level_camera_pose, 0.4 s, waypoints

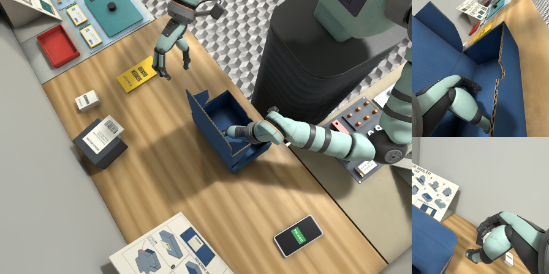R -100 539 356, 10 92 -37, -82 -14 -56, 40, tips 13 13 104, 18 66 105, 3 65 105. L 55 828 272, -2 100 0, 98 2 -18, 75, tips 12 5 105, 17 -81 106, 3 -83 104. Base. Camera 841, -5 95 32, 100 5 0
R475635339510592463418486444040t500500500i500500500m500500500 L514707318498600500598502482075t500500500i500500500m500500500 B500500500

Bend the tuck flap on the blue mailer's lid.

R485635324492598483419484444039 L514710318500600500598500482060t501490502i500504501m501503501 B500500499
